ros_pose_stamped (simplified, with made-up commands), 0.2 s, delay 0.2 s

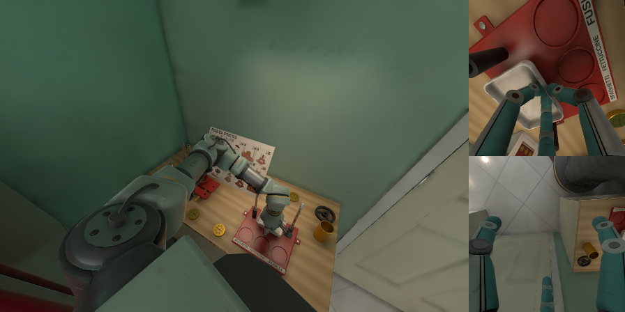R 400 -289 338, 0 0 -100, 37 93 0, 142, tips 0 -82 147, 71 41 147, -71 41 147. L 429 177 54, 0 0 -100, -98 -20 0, 0, tips 0 9 146, 5 -4 146, -6 -4 145. Base. Head 44 39. Camera 88 58 741, 56 53 -64, 69 -72 0
right_pose: {position: {x: 0.3997, y: -0.2890, z: 0.3380}, orientation: {x: -0.189, y: -0.982, z: 0.001, w: 0.001}}
right_gripper: {position: 0.1421}
right_thumb: {thumb_x: 0.0000, thumb_y: -0.0818, thumb_z: 0.1467}
right_index: {index_x: 0.0707, index_y: 0.0408, index_z: 0.1467}
right_middle: {middle_x: -0.0707, middle_y: 0.0408, middle_z: 0.1467}
left_pose: {position: {x: 0.4288, y: 0.1769, z: 0.0542}, orientation: {x: 0.775, y: -0.631, z: 0.000, w: 0.001}}
left_gripper: {position: 0.0000}
left_thumb: {thumb_x: 0.0000, thumb_y: 0.0094, thumb_z: 0.1461}
left_index: {index_x: 0.0055, index_y: -0.0041, index_z: 0.1459}
left_middle: {middle_x: -0.0057, middle_y: -0.0044, middle_z: 0.1455}
base: {forward: 0.0000, left: 0.0000, turn_left: 0.000}
head: {pan: 0.761, tilt: 0.687}

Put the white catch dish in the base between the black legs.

right_pose: {position: {x: 0.3996, y: -0.2890, z: 0.3382}, orientation: {x: -0.189, y: -0.982, z: 0.001, w: 0.002}}
left_pose: {position: {x: 0.4289, y: 0.1778, z: 0.0462}, orientation: {x: 0.778, y: -0.629, z: 0.010, w: -0.006}}
left_gripper: {position: 0.0060}
left_thumb: {thumb_x: 0.0000, thumb_y: -0.0062, thumb_z: 0.1374}
left_index: {index_x: -0.0116, index_y: 0.0071, index_z: 0.1338}
left_middle: {middle_x: 0.0118, middle_y: 0.0066, middle_z: 0.1328}
